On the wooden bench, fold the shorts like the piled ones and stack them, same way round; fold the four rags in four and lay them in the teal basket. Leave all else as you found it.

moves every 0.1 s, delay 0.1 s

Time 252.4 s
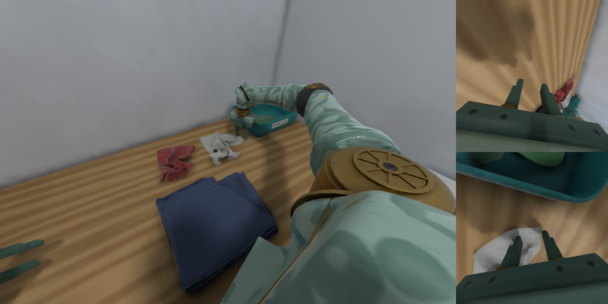C542 R515615407500600500584500446042e557544350 L386604277516576563510435576035e387549172 E448542

R499498503500515501500
R500499502500513500500
hold
hold
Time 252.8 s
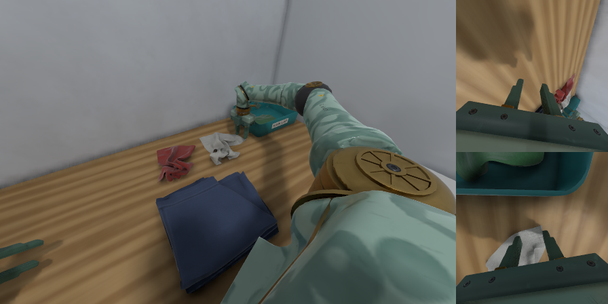C542 R515614408500600500570500429042e556543350 L386604277516576563510435576035e387549172 E448542

hold
R499502500500499501500
R497505499500498501505
R497506499500496500500
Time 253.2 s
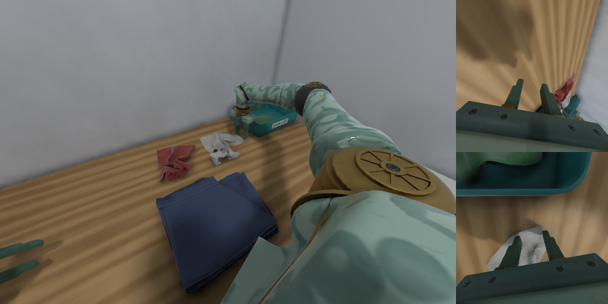C542 R514615408500600500570500428042e556544350 L386604277516576563510435576035e387549172 E448542

R497507499500496500500
R499507499500498500500
R500506500
R501504500
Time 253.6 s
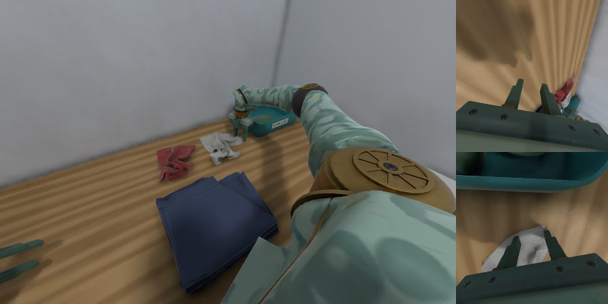C542 R513618408500600500573500431047e555545351 L386604277516576563510435576035e387549172 E448542

R500502499
hold
hold
R501502500500500500490
hold
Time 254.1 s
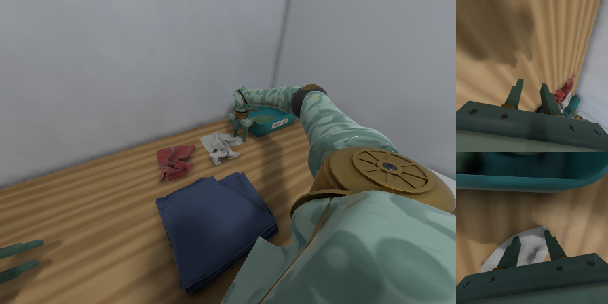C542 R513619408500600500573500431040e555545351 L386604277516576563510435576035e387549172 E448542

hold
hold
R500502499500500500493
hold
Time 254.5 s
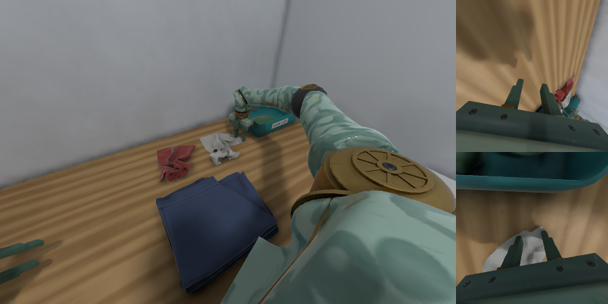C542 R513619408500600500573500431030e555545351 L386604277516576563510435576035e387549172 E448542

hold
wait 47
R501502500500500500490
hold
hold
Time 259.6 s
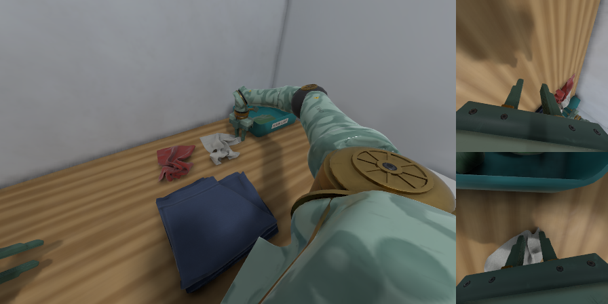C542 R513618408500600500573500431021e555545351 L386604277516576563510435576035e387549172 E448542

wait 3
R500502499500500500490
hold
R501502500
hold
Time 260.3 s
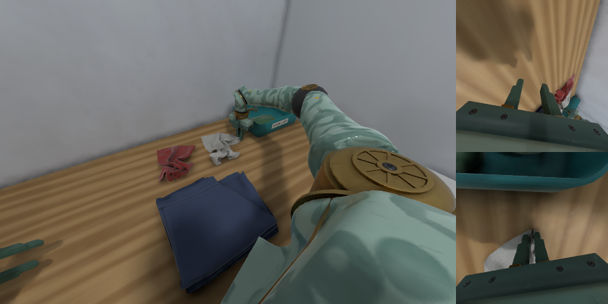C542 R513618408500600500573501431011e555545351 L386604277516576563510435576035e387549172 E448542

R501502500500500500495
R501502500500500500495
hold
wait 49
R501498499
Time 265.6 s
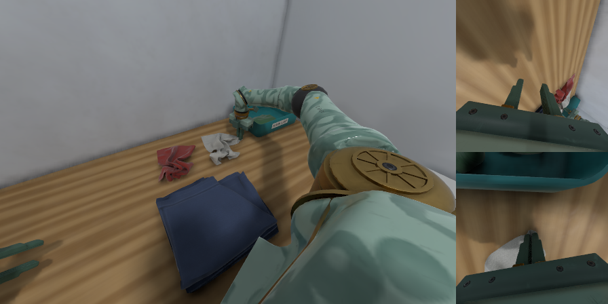C542 R513618408499600500573501432003e555545351 L386604277516576563510435576035e387549172 E448542

R501493499
R499486499
R498479499
R497475498501500501500
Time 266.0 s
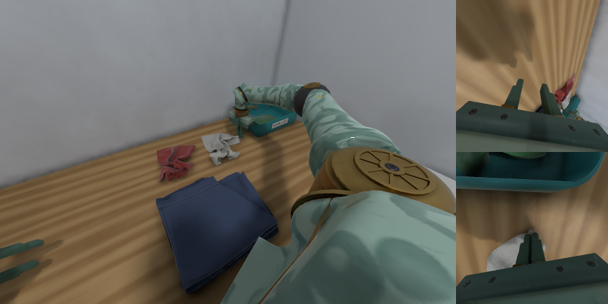C542 R513614408499600501573501432003e556544350 L386604277516576563510435576035e387549172 E448542

R496472497502500502500
R494468494503500504500
R491464491505500506500
R488460489506500507500
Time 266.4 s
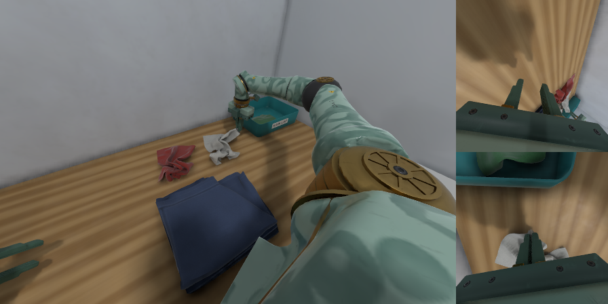C542 R511601406495600505573507432003e560540349 L386604277516576563510435576035e387549172 E448542

R487457488506500507500
R486456486506500507500
R486453485506500507500
R487454486506500507500
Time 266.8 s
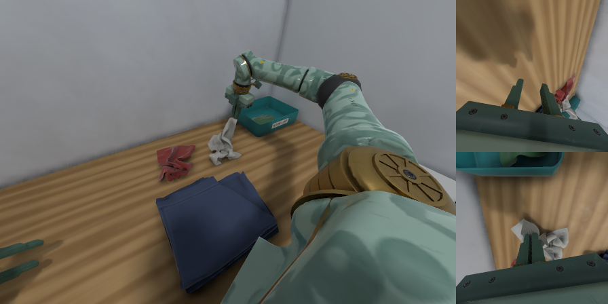C542 R505582400485598515571521433003e569537346 L386604277516576563510435576035e387549172 E448542

R489458488505500506500
R494474493503500504500
R498490498
hold
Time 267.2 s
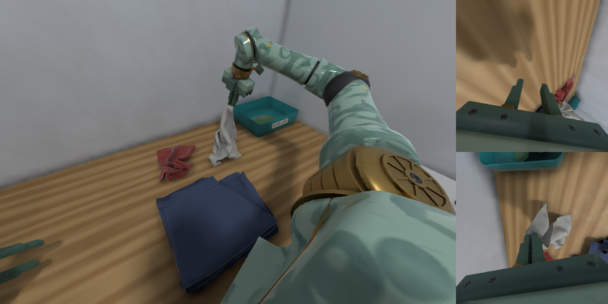C542 R501568396478595521569531435003e572535345 L386604277516576563510435576035e387549172 E448542

hold
hold
hold
R498481495502499503500
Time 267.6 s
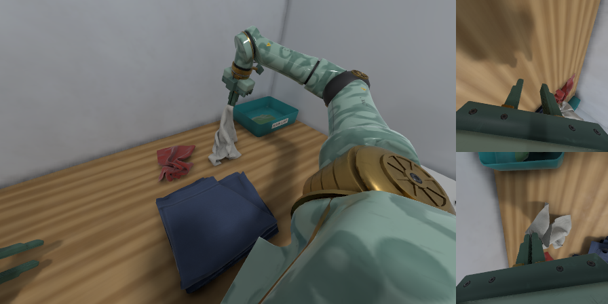C542 R501568396478595521569531434003e571535345 L386604277516576563510435576035e387549172 E448542

R496461490505499506500
R496451488507500507500
R497451488506500507500
R498452488506499508500e503491497
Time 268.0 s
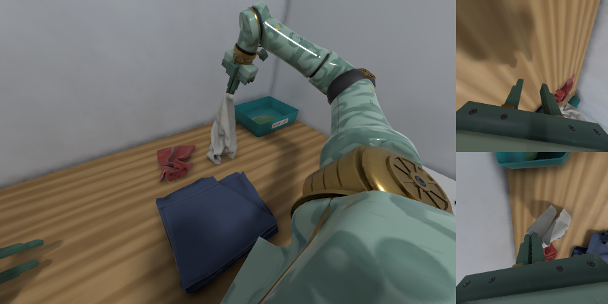C542 R500552392470591528566541438003e573534344 L386604277516576563510435576035e387549172 E448542

R498453488506499508500e502490496
R499452486506499508500
R498455485506499507500
R496457485506500507500
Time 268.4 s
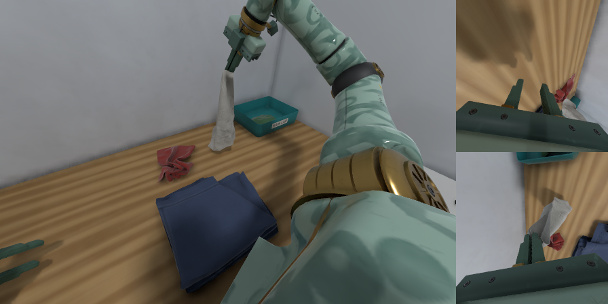C542 R499531387459584535562554443003e574530343 L386604277516576563510435576035e387549172 E448542

R495459484505500507500
R491460481504499506500
R487462478502498505500
R483462475502498505500
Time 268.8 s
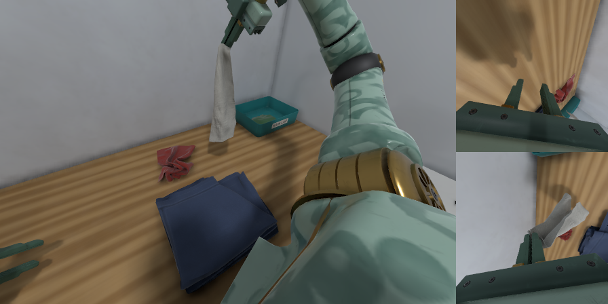C542 R496514379451577540557564448003e572526344 L386604277516576563510435576035e387549172 E448542

R480462472502499505500e484476500
R477463469502499504500e481474499
R475465468502498504500e480475498
R473470468502498505500
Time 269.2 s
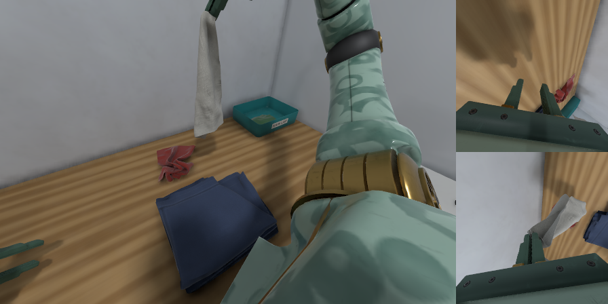C542 R487498366445573541554569451003e564516344 L386604277516576563510435576035e387549172 E448542

R473475468501499505500
R472481468501499505500
R472486468502498504500
R471490469501498503500
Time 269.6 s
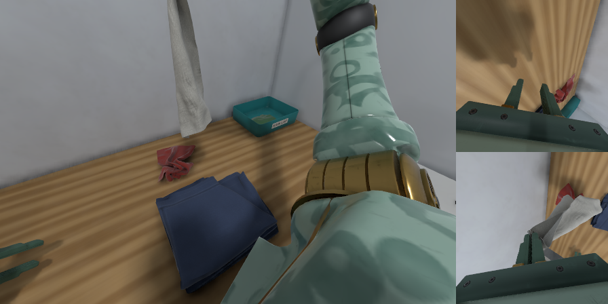C542 R473487351439568542550573454003e552505342 L386604277516576563510435576035e387549172 E448542

R471492469500498503500
R469493469500498503500
R468494469500498503500
R467494468
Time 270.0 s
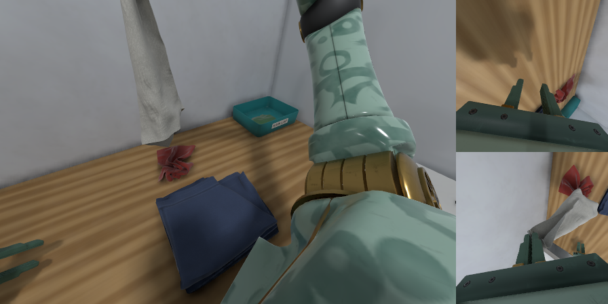C542 R460484337436565540548575455003e541499340 L386604277516576563510435576035e387549172 E448542

R466495467500498502500
R465496466500498503500
R465496467500499503500
R464496467500499503500
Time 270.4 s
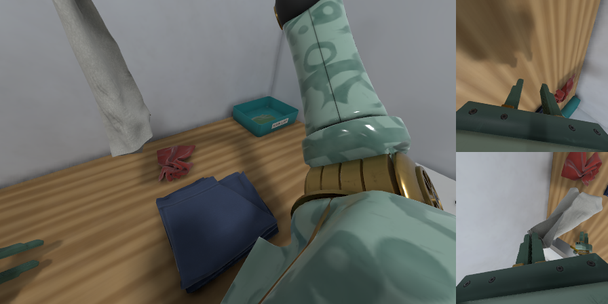C542 R446483325433564539547576455003e530495337 L386604277516576563510435576035e387549172 E448542

R463497467500498503500
R469498473500498502500
R479499481
R490499490500499501500
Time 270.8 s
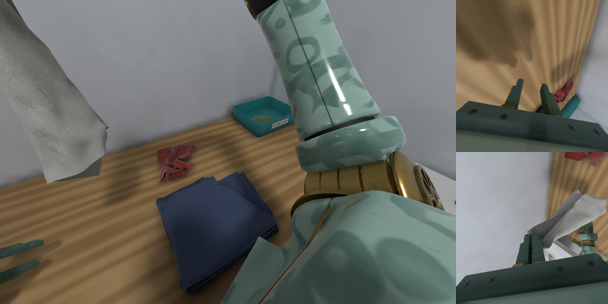C542 R431482311431562538546577456003e514490329 L386604277516576563510435576035e387549172 E448542

hold
R501499500
hold
hold
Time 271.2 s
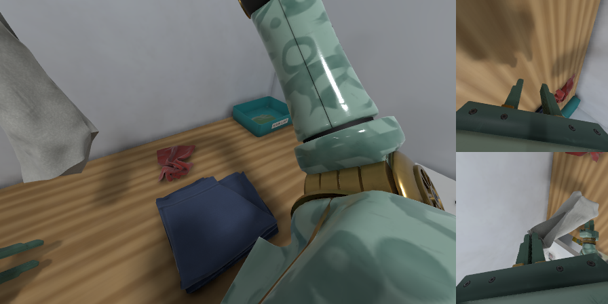C542 R430482311431562537545577456003e513490328 L386604277516576563510435576035e387549172 E448542

B500501500
B499508498
B498518495
B497529492
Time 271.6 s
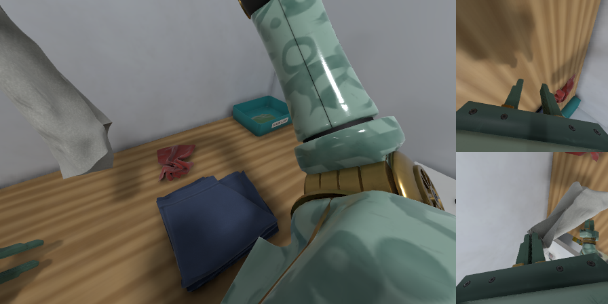C542 R430482311431562537545577456003e513490328 L386604277516576563510435576035e386549171 E448542

B497539489
B496547487
B496551486
B496551486
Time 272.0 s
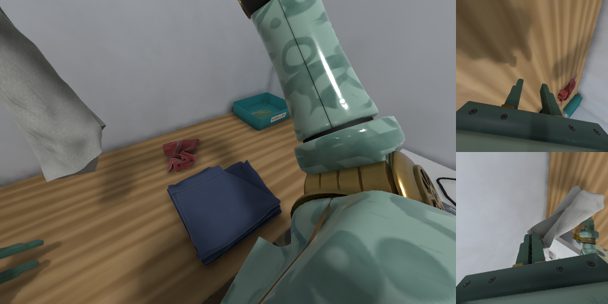C542 R430482311431562537545577456003e514490331 L386604277516576563510435576035e388549173 E448542

B496549486
B496546487
B496540489
B497531492
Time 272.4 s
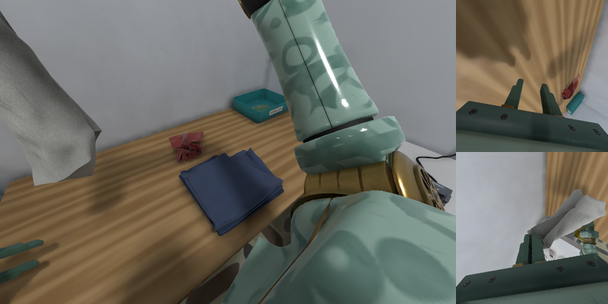C542 R430482311431562537546577456003e514490331 L386604277516576563510435576035e388549173 E448542

B498520495
B499508498
hold
hold
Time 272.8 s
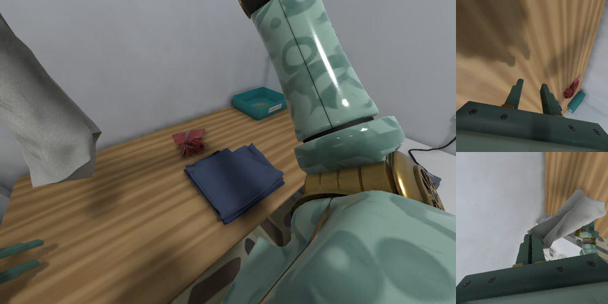C542 R430482311431562537546577456003e513490329 L386604277516576563510435576035e387549172 E448542

hold
hold
hold
hold
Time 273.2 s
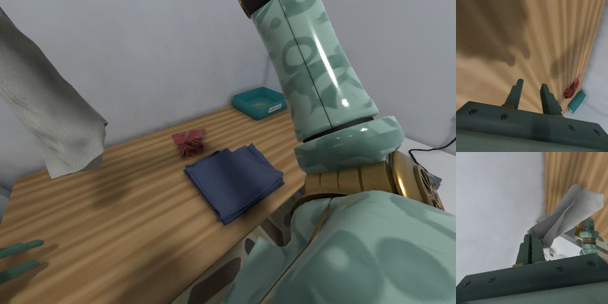C542 R430482311431562537545577456003e513490329 L386604277516576563510435576035e387549172 E448542

hold
E511501
E536504
E569507
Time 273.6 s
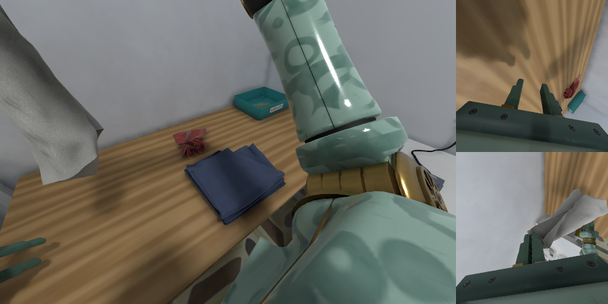C542 R432482312432562539544577455003e515490328 L387604279517576563511435575035e385549174 E449542

E601510
E624512
E633513
E625512
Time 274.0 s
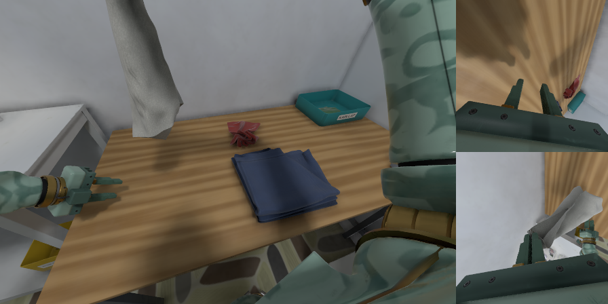C545 R473481333454562564522577441003e555489312 L419603322542576550542435564035e373548227 E474545

E602510
E569506
hold
hold
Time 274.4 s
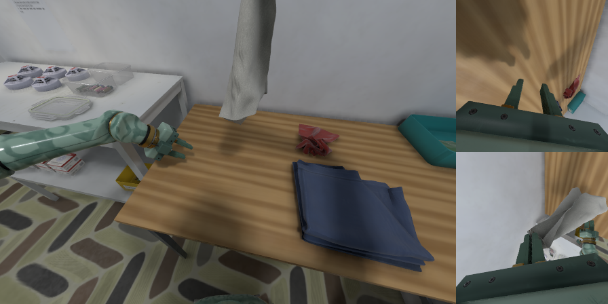C547 R517480335484562577495577437003e584489282 L464602347559576528564435541035e383547279 E498547

hold
hold
hold
hold
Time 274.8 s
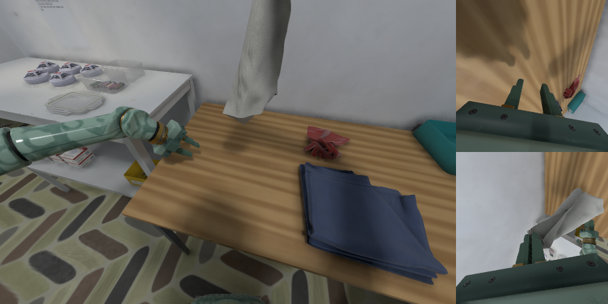C547 R521480334487562578493577437003e586489279 L467602348560576526566435539035e385547283 E500547

hold
hold
hold
hold
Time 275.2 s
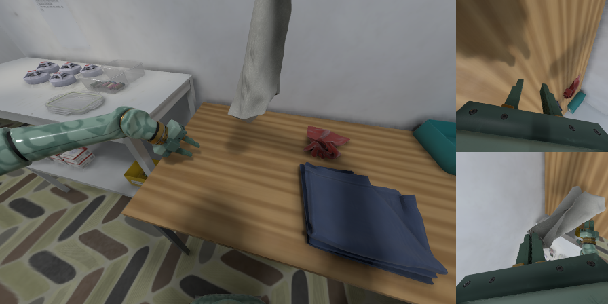C547 R521480334487562578493577437003e586489279 L467602348560576526566435539035e385547283 E500547

hold
hold
hold
hold
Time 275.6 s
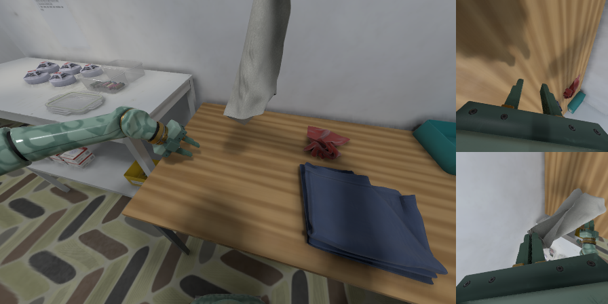C547 R521480334487562578493577437003e586489279 L467602348560576526566435539035e385547283 E500547

hold
hold
hold
hold
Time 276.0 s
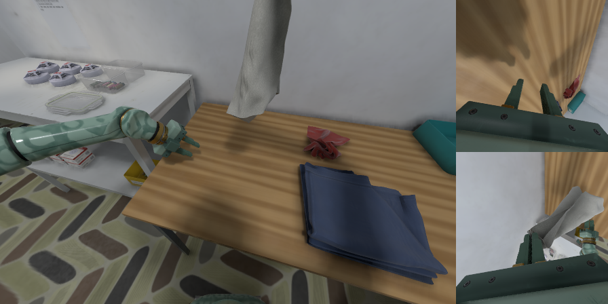C547 R521480334487562578493577437003e586489279 L467602348560576526566435539035e385547283 E500547

hold
hold
hold
hold
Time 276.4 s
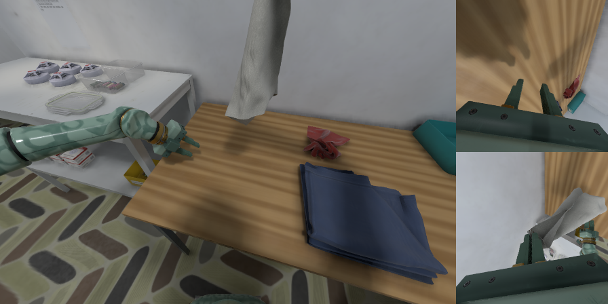C547 R521480334487562578493577437003e586489279 L467602348560576526566435539035e385547283 E500547

hold
hold
hold
hold
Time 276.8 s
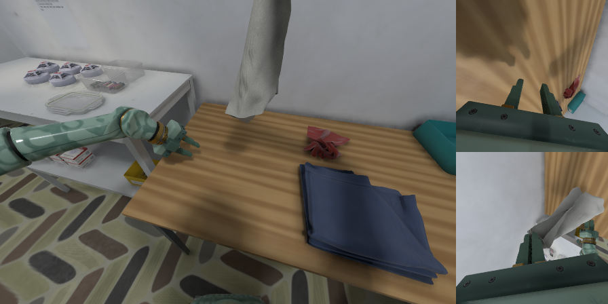C547 R521480334487562578493577437003e586489279 L467602348560576526566435539035e385547283 E500547

hold
hold
hold
hold
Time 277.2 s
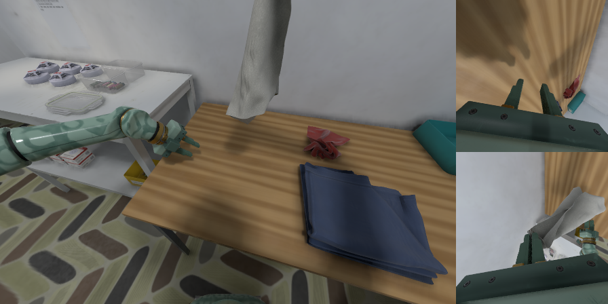C547 R521480334487562578493577437003e586489279 L467602348560576526566435539035e385547283 E500547

hold
hold
hold
hold
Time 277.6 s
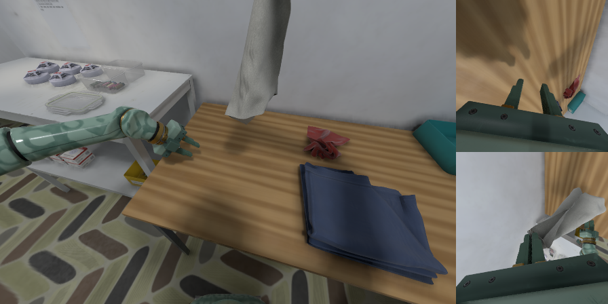C547 R521480334487562578493577437003e586489279 L467602348560576526566435539035e385547283 E500547

hold
hold
hold
L502491497498499497500
L504482495496497494503
